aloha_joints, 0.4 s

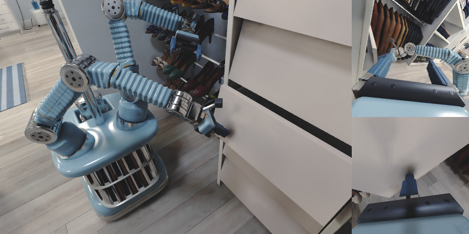R joints -62 59 -23 73 39 26 135, 507 350 13, 32 62 -72, 90 -44 2, 0. L joints 30 -33 -33 126 56 87 86, 258 371 234, 80 -59 -9, -53 -78 33, 94. Torso joints 187. Camera 889 -47 575, -66 36 -66, 54 84 -9
[0.526, -0.573, -0.578, 2.201, 0.978, 1.526, 1.496, 1.00, -1.081, 1.035, -0.398, 1.281, 0.676, 0.447, 2.354, 0.00, 0.187]

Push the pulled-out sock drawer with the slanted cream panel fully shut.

[0.525, -0.572, -0.578, 2.200, 0.979, 1.526, 1.496, 1.00, -1.072, 1.186, -0.355, 1.055, 0.697, 0.416, 2.353, 0.00, 0.187]
